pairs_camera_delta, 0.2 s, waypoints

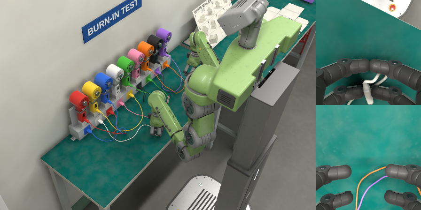R 206 -180 2124, -3 68 73, -61 57 -55, 38, tips 19 -27 130, 18 27 130, -18 27 130, -18 -28 130. L 1 146 1955, 3 69 72, -25 71 -66, 0, tips 18 7 133, 18 -5 133, -18 -12 131, -18 11 131. Base. Camera 1531, 3 -68 -73

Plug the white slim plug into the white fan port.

R: position x=+0 y=+0 z=-1 rotation rx=+0.0 ry=+0.0 rz=+0.0 grip=+1 thumb thumb_x=+0 thumb_y=-1 thumb_z=+0 index index_x=+0 index_y=+0 index_z=+0 middle middle_x=+0 middle_y=+1 middle_z=+0 ring ring_x=+0 ring_y=-1 ring_z=+0 | L: position x=+0 y=-10 z=-10 thumb thumb_x=+0 thumb_y=-7 thumb_z=-5 index index_x=+0 index_y=+10 index_z=-6 middle middle_x=+0 middle_y=+7 middle_z=-3 ring ring_x=+0 ring_y=-7 ring_z=-4 | base forward=+1 left=+0 turn_left=+0.0
